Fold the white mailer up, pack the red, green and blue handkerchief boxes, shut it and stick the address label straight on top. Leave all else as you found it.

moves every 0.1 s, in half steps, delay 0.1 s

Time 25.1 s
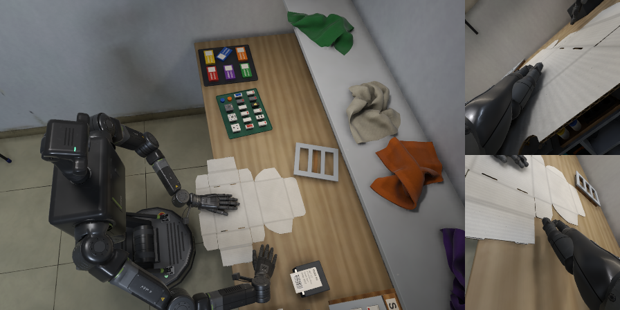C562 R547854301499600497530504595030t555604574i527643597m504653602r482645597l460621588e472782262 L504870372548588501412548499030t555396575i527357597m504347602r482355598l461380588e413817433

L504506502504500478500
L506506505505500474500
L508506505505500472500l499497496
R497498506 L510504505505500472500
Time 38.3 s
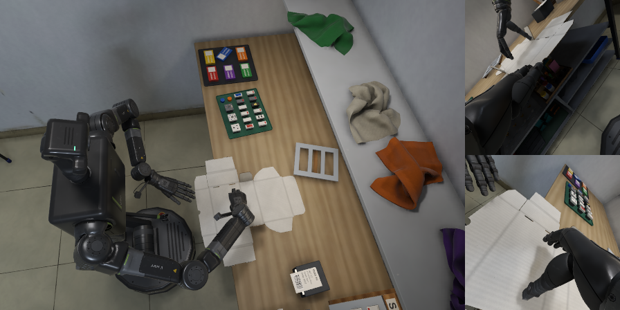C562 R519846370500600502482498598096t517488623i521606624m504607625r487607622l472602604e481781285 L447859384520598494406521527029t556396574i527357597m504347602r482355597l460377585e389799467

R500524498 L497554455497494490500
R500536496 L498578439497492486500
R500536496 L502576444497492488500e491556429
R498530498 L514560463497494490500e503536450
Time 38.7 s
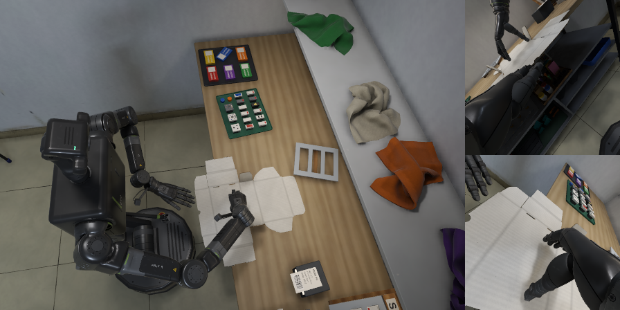C562 R519850369500600502482498598096t515488623i521606624m504607625r487607622l472602604e480783287 L447868378526596494406526524029t556396574i527357597m504347602r482355597l460377585e387806459

R498526500 L524542486
R500520500 L534522503
R500518498 L539504510
R500518498 L536484506
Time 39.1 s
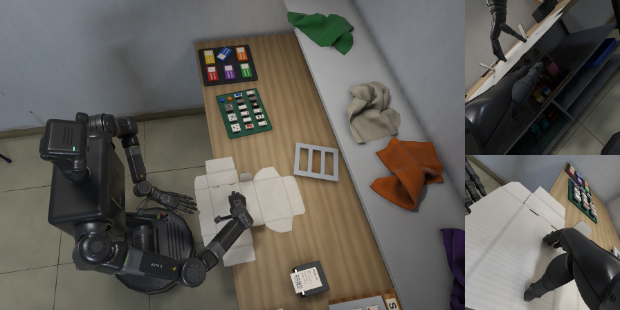C562 R519854369500600503482497598096t515487623i521606624m505606625r487607622l472602604e478785289 L452877374530595493407531521029t556396574i527357597m504347602r482355597l460377585e390811452

Rm498501501 L522468498502500504500
L511454491501498506500
R498518496 L503446486503494510500
Rt499503501m497502501 L502442484503492514500r500499499e523502494
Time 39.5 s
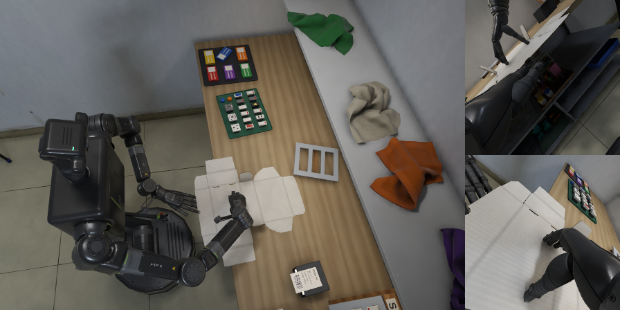C562 R519854370500600504482497598096t516486622i521606624m505605625r487607622l472602604e478785289 L455872374528596494407529521029t556396574i527357597m504347602r482355598l460377585e392811453

L504440482504494519500
L510438485504494521500m501498498r500500499
Rm497503501 L514438485504494521500m501497497r501501501
Rt500504501 L521436488504492522500r501500499
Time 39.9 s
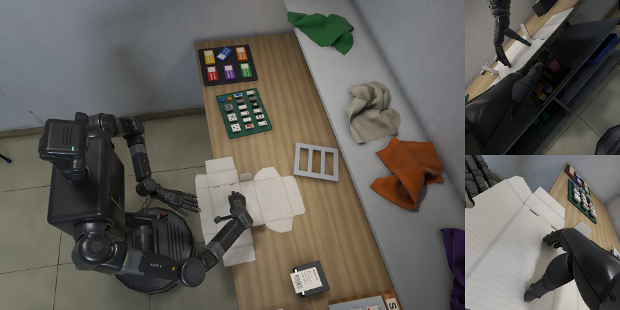C562 R518854370501600504482496598096t515486623i521606624m505605625r487607622l473602604e478786288 L455861371515599497402515515028t556396574i527357597m504349604r482358601l460377585e398812450

L527438491504492524500r500497496
L533440495503492526500m501496495
L538442498503494526500m501495495r500496495e569500471
L544446501503492526500r500496495e574496467
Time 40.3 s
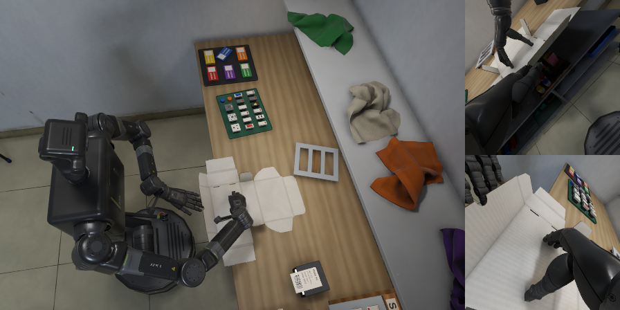C562 R519854369501600504482496598096t514487623i521606624m503607625r487607622l472602604e478785288 L457851369500600499401500511028t556396574i527357597m504349604r482358601l460377585e405813446

Rt501504501 L550450501503492526500m501495495
Rm499502501 L558458502503490528500m500496495r500496496
L564468503503490530500
L566480503501490530500m500495493
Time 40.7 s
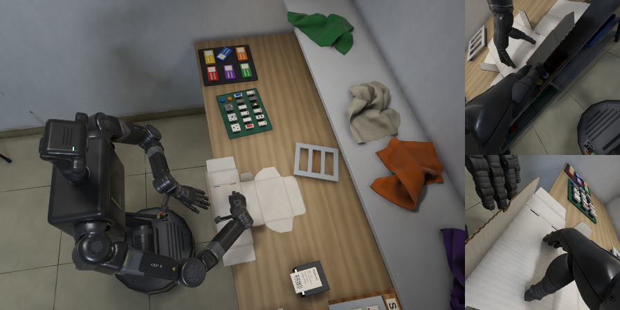C562 R519854369501600504482497598096t514487622i521606624m503607625r487607622l472602603e478786288 L466841369477597501403477504029t556396574i527357597m505349605r482355597l460377585e422812437

Rm500501500 L564492505501492530500m500494493r500498497
Rt502504501 L556500506499496526500r500500501
Rm501500500 L544506507500498522500m501494492r500501502
L529506507499498514500m501493491r500502503
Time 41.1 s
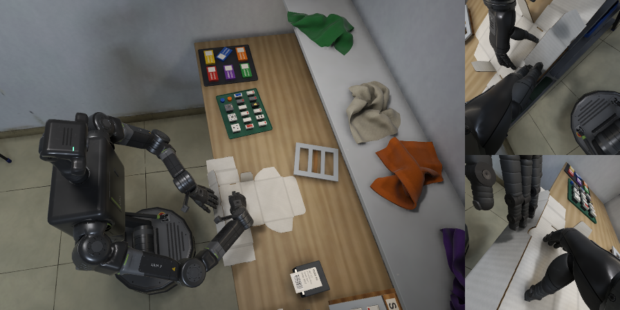C562 R519854369501600503482497598096t515487622i521606624m503607625r487607622l472602603e479785288 L474839369461592500408461500029t556396574i527357597m504347603r482353595l460377585e429810432

Rt501505501 Lm502494492r500501501
Lm502494492r500501501
Rm501499501
Lm502493490
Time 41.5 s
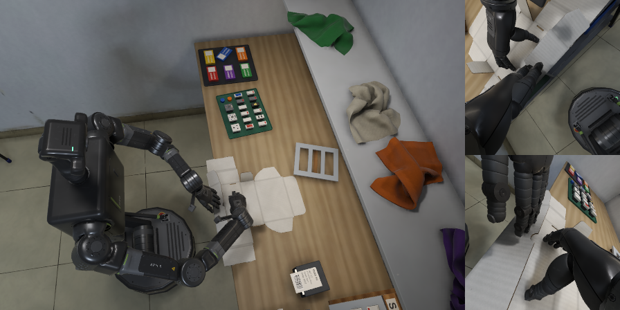C562 R519854369501600503483497598096t515488623i521606624m503608625r487607622l472602603e479785289 L477839369456590500410456500029t556396574i527357597m504349604r482355597l460377585e432809431

Rm501498501
Rt502504500 Lm502492489
Rm501497501
Rt502504501m501497502 L494504501500500496500m502491489
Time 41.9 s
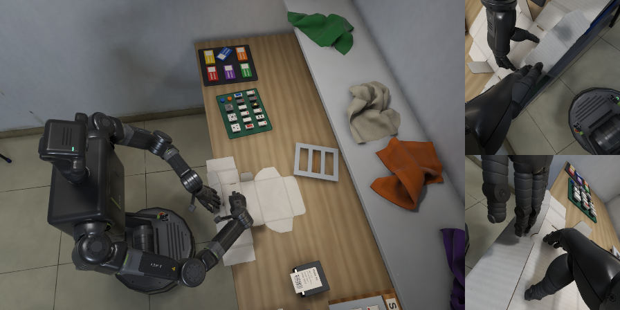C562 R519854369501600503483497598096t515488623i521606624m504608625r487607622l472603603e479785289 L477839369457590500410457500028t556396574i527357597m504349603r482355598l460377585e432809431

Rm501496502 L472500499502502482500m501490488
L446504496501506468500
L424516496498510460500m500495493
Rm500497501 L409532501498514462500e411514559
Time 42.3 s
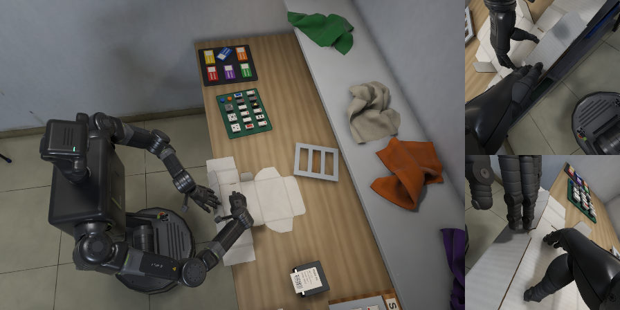C562 R519854370501600503483497598096t516487622i521606624m505607625r487607622l472603603e479785289 L472840369467594501406467501032t556396574i527357597m506341594r482355598l460377585e427811434

L399548504498516466500m499500500e403508564
L416552532497524474500m499502504e406482591
L440550574494538481500m498504506e410444627
Rt500505501m500496502 L468540613493548487500m499506508e422398655
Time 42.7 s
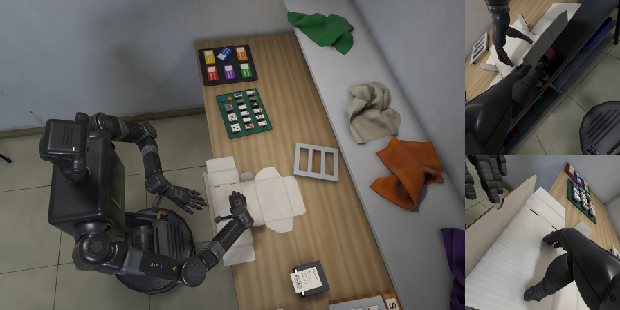C562 R519854369501600503483497598096t515488622i521606624m504607625r487607622l472603603e479785289 L454849372493600501401493516033t556396574i527357597m505340593r482355598l460377585e405808454

L478538632495552489500m499506508e428368649
L484536635495554489500
L486536637495556489500m500502503
Rm500495501 L491526606495542491500
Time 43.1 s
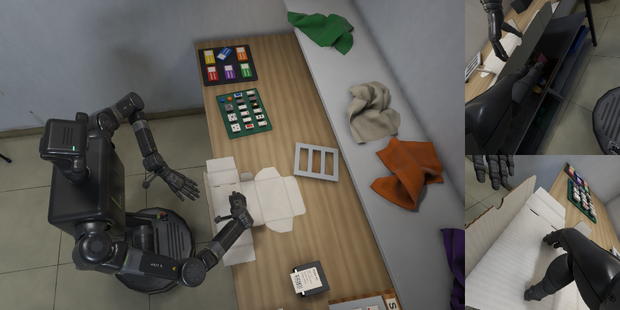C562 R519854369501600503483497598096t515488622i521606624m504607626r487607622l472603603e479785288 L450856397501600499413501550030t556396574i527357597m504346601r482355598l460377585e392782479

L498510556
hold
L502500498500500500500
L502500498
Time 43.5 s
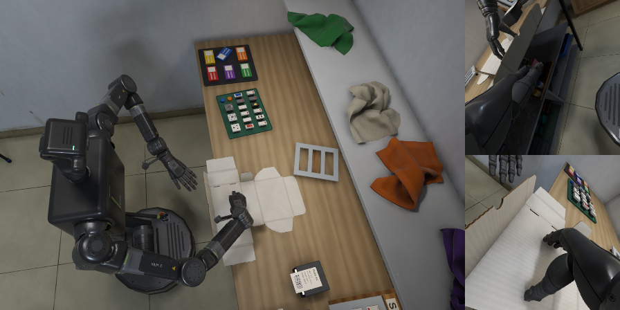C562 R519854370501600503483497598096t515487622i521606624m504607625r487607622l472603603e478785288 L449859407504600497421505561030t556396574i527357597m504346602r482355598l460377585e390776482

hold
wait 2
L504500498
L506500499
hold
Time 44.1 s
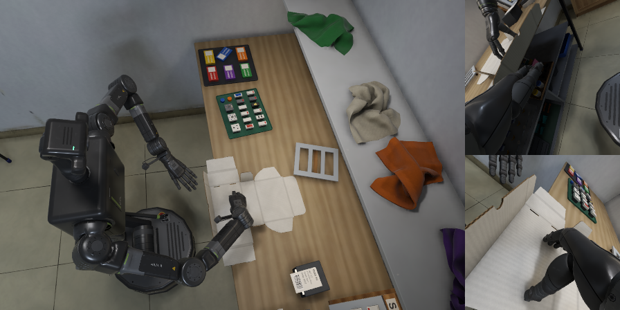C562 R519854370501600503483497598096t515487622i521606624m504607625r487607622l472603603e479785288 L449859407504600497421505561030t556396574i527357597m504346602r482355598l460377585e390776482

hold
hold
Rt500505501m500495502
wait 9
Rm500494501
hold
hold
Rt500505501
hold
hold
Lt503502501i500501502
Lt518519511i498509510m500507506r500502502l500500501
Lt521547530i497520519m500517515r502511510l502503504
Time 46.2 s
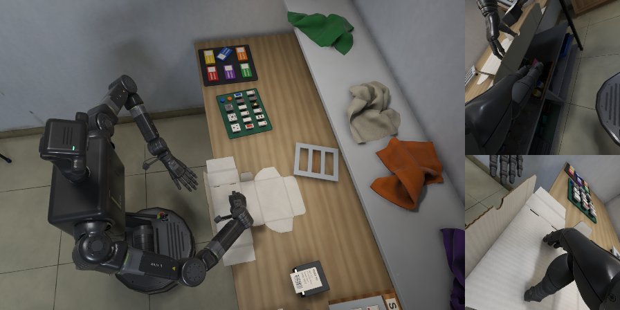C562 R519854370501600503483497598096t515487622i521606624m504607625r487607622l472603603e479785289 L449859407504600497421505561031t557397575i526357598m504347602r482355598l460377585e390776482

Rm501494502 Lt501575543i496528521m500533520r503521517l505507508
Lt458590540i496527517m500532515r504527518l509513513
Lt442573522i497518509m500525509r503519511l509514513
Lt458541505i499508503m500514503r502515507
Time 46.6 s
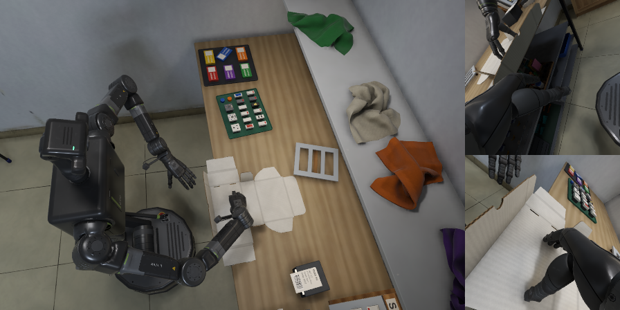C562 R519854370501600503483497598096t515487622i521606624m504607625r487607622l472603603e479785288 L449859407504600497421505561082t551483624i522390622m504382623r486380617l467386595e390776482

Rt499505501 Lt482519497i500503501m500509501r501510504l503506504
Lt490507498l501501501
Ll501501501
hold
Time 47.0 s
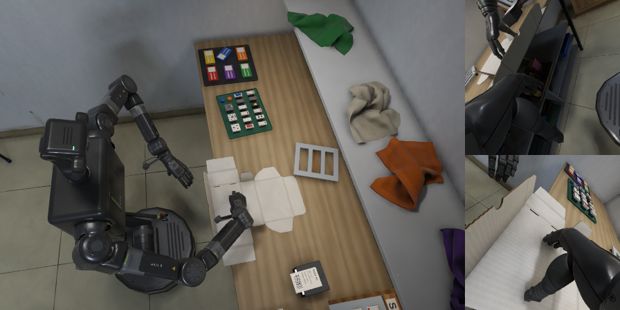C562 R519854370501600503483497598096t515487622i521606624m504607625r487607622l472603603e479785288 L449859407504600497421505561096t520511624i521394624m504393625r487392622l471395601e390776482

Rm500494502 Ll501502501
Ll501501501
hold
hold
hold
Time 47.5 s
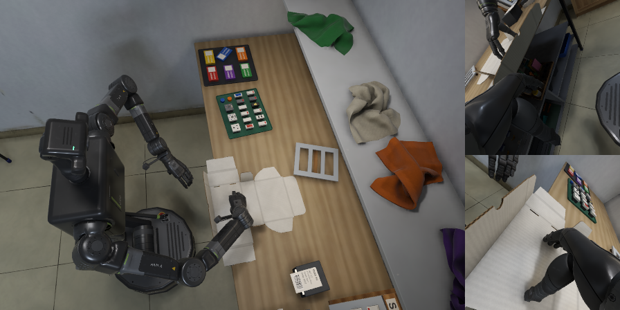C562 R519854370501600503483497598096t515487622i521606624m504607625r487607622l472603603e479785288 L449859407504600497421505561096t515512623i521394624m504394625r487393622l472396602e390776482

Ll500499500
hold
hold
hold
hold
hold
Rm501494502
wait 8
L529492507
L559486516500502500500t500499500i500501500m500501500r500502500l500499500
L574480526498506500500t501500500r500501500
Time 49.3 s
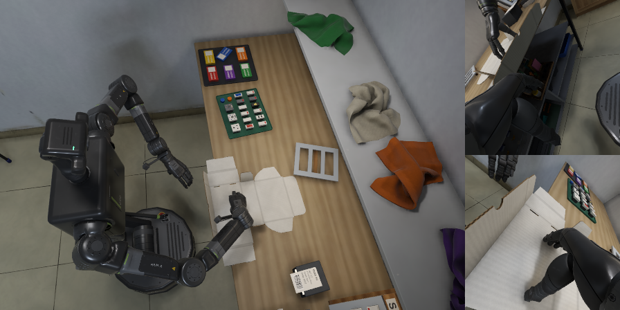C562 R519854370501600504483497598096t515487622i521606624m504606626r487607622l472603603e478785288 L450859408504600497421505561096t515512623i521394624m505394625r487393622l472397603e391776482

L567482529498512502500t500499500m499502500r500502500
Rm500494501 L559482532500518502500
L557482530500524500500t500498501i500501501r500502500l500501501
L558480524500526500500
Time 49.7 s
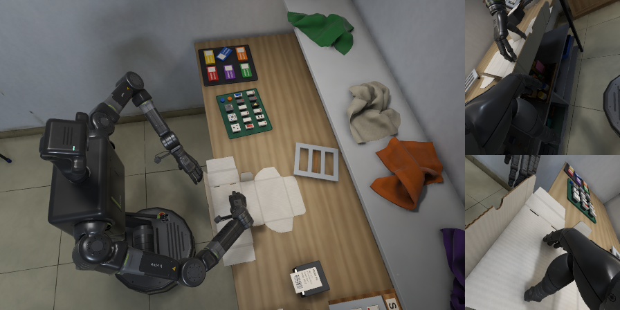C562 R519854370501600504483497598096t515487622i521606624m504606625r487607622l472603603e478785288 L464855413504600496426505567096t515511623i521395624m504395625r487395622l472397603e400771483

L560480518500526500500t500498501i500503501m500502500r500502500l500502501e573454495
L564480507500528500500l499501501
L565480497500528500500t500497500i500503500m500503500l499501501
L562480484500532500500t500495502i500502501r500501499
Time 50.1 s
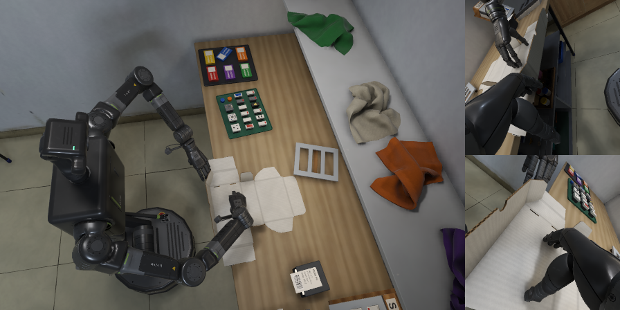C562 R519854370501600503483497598096t515487622i521606624m504606625r487607622l472603603e479785288 L476851417503600496441505580096t515509624i521398625m504397625r488398622l472400604e416761482

L559482476500536500500t500489502i500505501m500503500r500503499l500501501
L553486469500540500500t500482502i500509501m500504500r500503500
L550490465500542500500t500478501i500512501m500505500r500503500l500502501
L541494458500542500500t501474499i500514501m500507500
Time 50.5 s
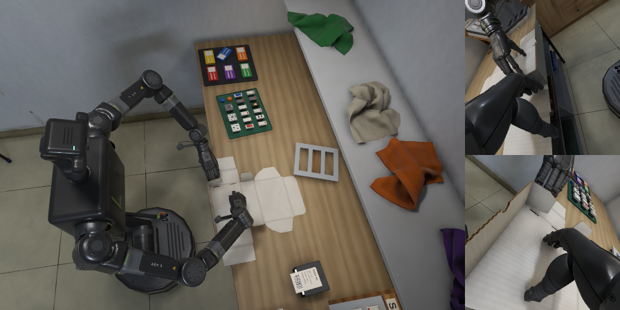C562 R519854370501600503483497598096t515487622i521606624m504606625r487607622l472603603e479785288 L486849413502600495459505591079t515498626i521404626m504402625r488400621l472401605e423764478

L533496453500540500500t501485498i500509500m500506500r500502500
L522500458500532500500t499520498i500492498m500497500
Rm500494502 L513500469500520500500r500501500e533504475
Li500488499m500494500
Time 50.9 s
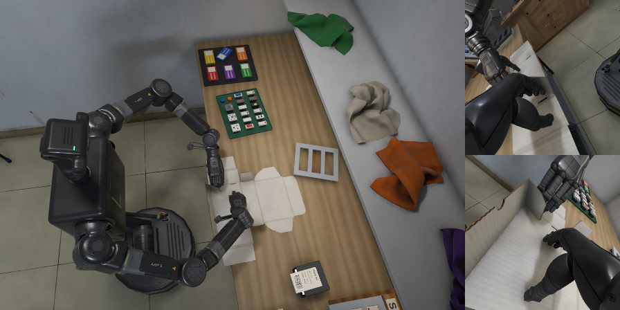C562 R519854370501600503483497598096t515487622i521606624m504606625r487607622l472603603e479785288 L493848405501600494484506599053t516480626i521415627m504409625r488403622l472402606e434769470

L498498500500498500500t500508499i500492499
L483494526500478500500i501494499m501500500
Rt498505501 L468490553498460500500t500503500i501493499m500498500r500498500l500498499
L453492582490458497500t500503500i501494499
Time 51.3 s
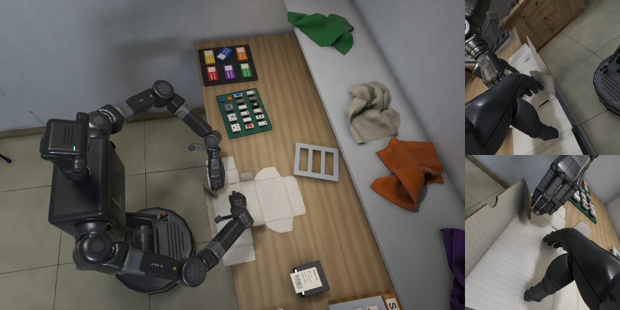C562 R519854370500600503483497598096t516487622i521606624m504606625r487607622l472603603e479785288 L492847406501600494479506598085t515502625i521402625m504403625r488403621l472402606e430766473

L444502597483470494500t500503500i500495500m500498500r500497500
L440518612475480489500t500504500i500499501m500497500r500496500l500498499
L442532619469488487500m500497500l500498499e393526525
L447548625465494484500t500503500m500496500r500497500l500497499
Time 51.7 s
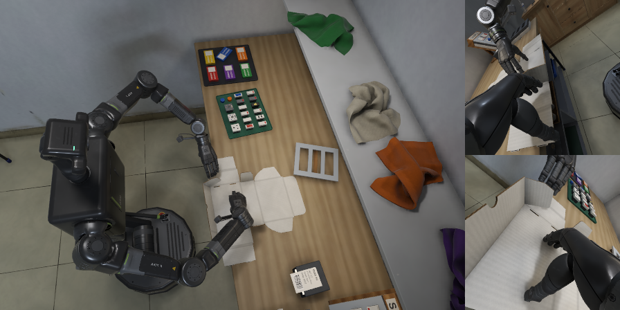C562 R519854370501600503483497598096t515487622i521606624m504606625r487607622l472603603e478785288 L483848422506599485462516591093t515506624i521396625m504401625r488400622l472400605e413767481

Rm500495502 L457556620464496482500t501502500i500499500m500497500r500497500l500498499e441562488
L465566601464496482500r500498500e467586468
L474572574465496484500t500501500e495600449
L488576535471498487500e523604434
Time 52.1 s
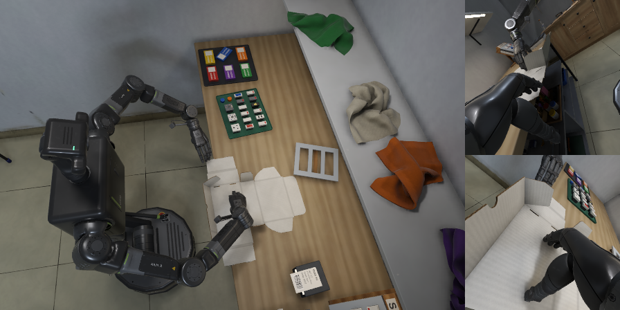C562 R519854370501600504483497598096t515487622i521606624m504606625r487607622l472603603e478786288 L474858445518591462461542582096t515509624i521397625m504397625r488396622l472398604e399778480

Rm501495502 L497576506475500489500e546600420
L501554490483500492500
hold
hold
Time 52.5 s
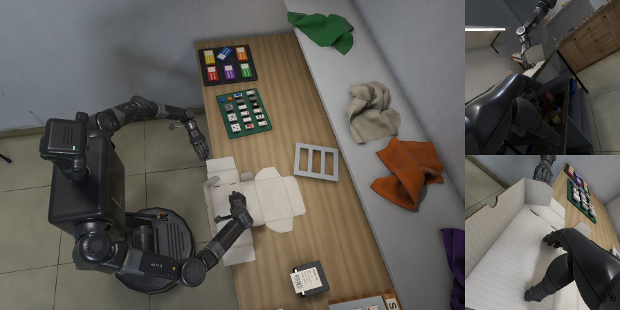C562 R519854370501600504483496598096t515487622i521606624m504606626r487607622l472603603e478786288 L472871449526581447465559573096t515510624i521397625m504397625r488396622l472398603e405796467

Rm500495501
L502500496
hold
hold
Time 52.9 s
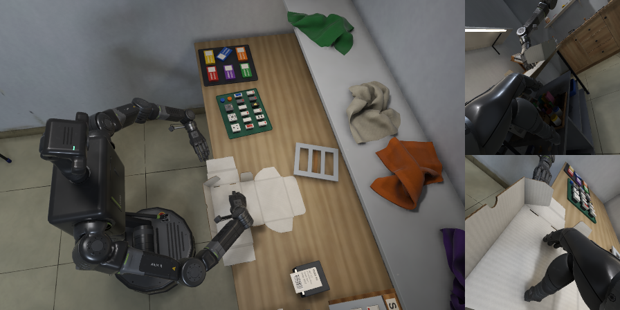C562 R519854370501600504483497598096t515487622i521606624m504606625r487607622l472603603e478786288 L473872449526581447465559572096t515510624i521397625m504397625r488396622l472398603e406797466

L500500496
hold
Rt499505501
L502498498
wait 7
Rm500496501
